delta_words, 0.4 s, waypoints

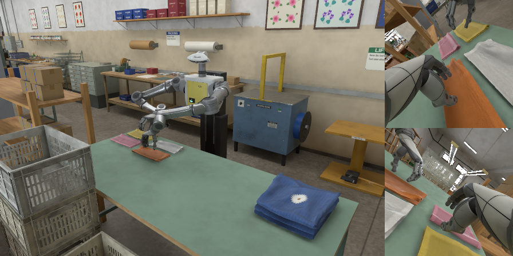R -372 707 1973, -34 85 -41, -55 -53 -65, 46, tips 14 20 134, 25 82 135, 6 81 135, -11 81 131. L -296 738 1722, -2 100 3, 79 3 -61, 55, tips 13 -15 134, 25 -86 135, 7 -86 135, -11 -87 131. Base. Camera 1600, 0 33 94, 100 1 0

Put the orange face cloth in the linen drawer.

R right 0 open 1t500500500i500500500m500500500r500500500 L left 3 down 39 away 2 tipnear 1 cw 2t500500500i500500500m500500500r500500500 B500500500
